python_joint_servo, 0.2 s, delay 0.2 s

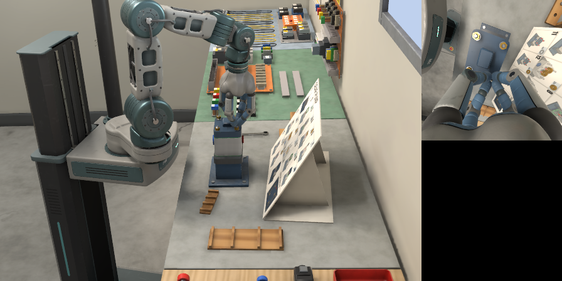R joints 43 -81 -5 122 -10 64 62, 377 86 1005, -7 5 -100, 97 -25 -8, 5, tips 0 -12 158, 13 0 158, 0 12 158, -13 0 158. Torso joints 586. Base. Camera 767 -1436 1713, -27 86 -44, 96 27 -5
arm.servo_j([0.746, -1.419, -0.091, 2.130, -0.180, 1.119, 1.086])
arm.gripper.move(0.005)
arm.move_thumb(0.000, -0.012, 0.158)
arm.move_index(0.013, 0.000, 0.158)
arm.move_middle(0.000, 0.012, 0.158)
arm.move_ring(-0.013, 0.000, 0.158)
torso.move(0.586)
base.move(0.000, 0.000, 0.000)

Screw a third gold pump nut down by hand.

arm.servo_j([0.702, -1.456, -0.078, 2.108, -0.135, 1.140, 0.188])
arm.gripper.move(0.004)
arm.move_index(0.011, 0.000, 0.158)
arm.move_middle(0.000, 0.011, 0.158)
arm.move_ring(-0.012, 0.000, 0.158)
